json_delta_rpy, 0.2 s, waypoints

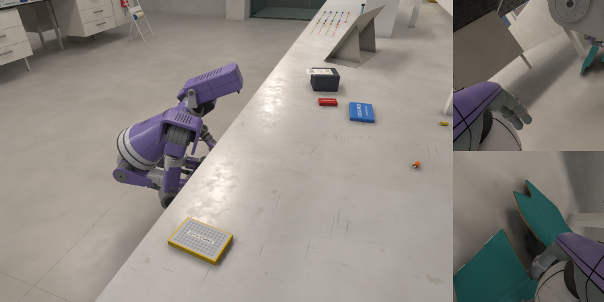R 314 -277 153, -56 -42 -72, 82 -42 -39, 8, tips 15 34 124, 21 57 125, 4 57 125, -13 58 122. L 247 333 292, 26 -23 -94, -72 61 -34, 67, tips 16 -6 125, 21 -87 125, 4 -88 126, -12 -88 122. Base. Camera 507 -1351 1479, -10 83 -55, 99 10 -2

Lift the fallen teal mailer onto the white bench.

{"right": {"position": {"x": 0.7, "y": -0.9, "z": -0.9}, "rotation": {"roll": 0.2, "pitch": 1.1, "yaw": -0.6}, "grip": 0.01, "thumb": {"thumb_x": 0.0, "thumb_y": 4.0, "thumb_z": 0.0}, "index": {"index_x": 0.0, "index_y": -5.0, "index_z": 0.0}, "middle": {"middle_x": 0.0, "middle_y": -5.0, "middle_z": 0.0}, "ring": {"ring_x": 0.0, "ring_y": -6.0, "ring_z": -1.0}}, "left": {"position": {"x": 0.2, "y": -0.1, "z": 0.2}, "thumb": {"thumb_x": -0.1, "thumb_y": -0.1, "thumb_z": 0.0}, "index": {"index_x": 0.1, "index_y": -0.4, "index_z": 0.0}, "middle": {"middle_x": 0.0, "middle_y": -0.2, "middle_z": 0.0}, "ring": {"ring_x": 0.0, "ring_y": -0.1, "ring_z": 0.0}}, "base": {"forward": 0.0, "left": -0.3, "turn_left": 0.0}}
